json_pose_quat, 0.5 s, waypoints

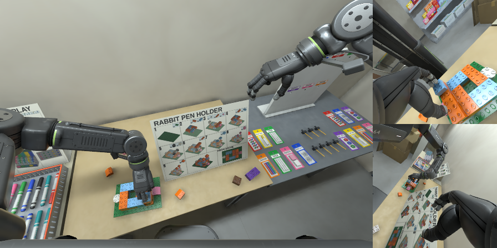R 449 -219 422, 0 0 -100, 6 100 0, 51, tips 13 8 105, 20 71 105, 6 71 105, -8 34 55, -18 33 50. L 292 159 111, 7 1 -100, 98 19 7, 51, tips 12 -7 104, 20 -71 105, 6 -71 105, -8 -34 53, -18 -33 48. Base. Head 0 52. Camera 129 -1 702, 62 0 -79, 0 -100 0
{"right": {"position": [0.449, -0.219, 0.422], "rotation": [0.000, -0.032, -0.999, -0.002], "gripper": 0.051, "thumb": [0.013, 0.008, 0.105], "index": [0.020, 0.071, 0.105], "middle": [0.006, 0.071, 0.105], "ring": [-0.008, 0.034, 0.055], "little": [-0.018, 0.033, 0.050]}, "left": {"position": [0.292, 0.159, 0.111], "rotation": [0.022, 0.636, 0.771, 0.026], "gripper": 0.051, "thumb": [0.012, -0.007, 0.104], "index": [0.020, -0.071, 0.105], "middle": [0.006, -0.071, 0.105], "ring": [-0.008, -0.034, 0.053], "little": [-0.018, -0.033, 0.048]}, "base": [0.000, 0.000, 0.000], "head": [0.000, 0.900]}

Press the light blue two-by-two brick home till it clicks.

{"right": {"gripper": 0.052, "index": [0.020, 0.072, 0.105], "ring": [-0.008, 0.034, 0.056], "little": [-0.018, 0.033, 0.049]}, "left": {"position": [0.296, 0.160, 0.093], "rotation": [0.028, 0.638, 0.769, 0.035], "middle": [0.005, -0.071, 0.105], "ring": [-0.008, -0.034, 0.055], "little": [-0.018, -0.033, 0.050]}, "head": [0.003, 0.903]}
